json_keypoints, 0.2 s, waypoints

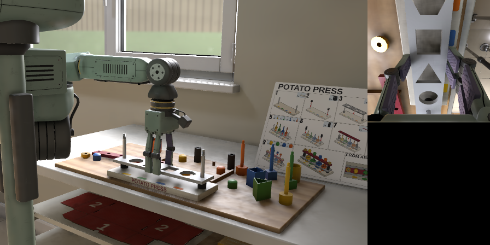R 543 -43 866, 0 1 -100, -99 -11 0, 58. Base. Camera -202 -748 1184, 75 63 -19, 65 -76 3
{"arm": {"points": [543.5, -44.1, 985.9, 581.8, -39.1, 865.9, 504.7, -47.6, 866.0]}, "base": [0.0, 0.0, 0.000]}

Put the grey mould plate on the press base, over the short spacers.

{"arm": {"points": [543.5, -43.3, 984.9, 586.9, -38.5, 864.8, 499.6, -48.1, 865.0]}, "base": [-0.1, 0.0, 0.000]}
